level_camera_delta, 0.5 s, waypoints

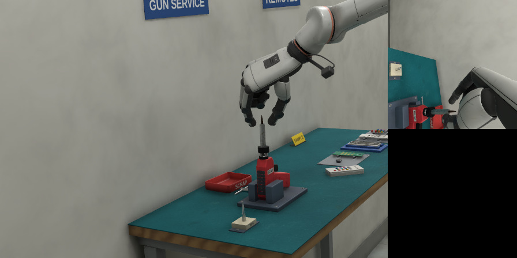R 152 294 1537, -7 87 48, -100 -4 -7, 14, tips 21 40 177, 22 90 178, 9 62 105, -14 58 94, -30 55 85. Base. Camera 1305, -1 20 98, 100 7 0

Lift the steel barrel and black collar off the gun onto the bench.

R499504495514515502486t501516497i502486497m501500498r500499498l500500499 B500500500
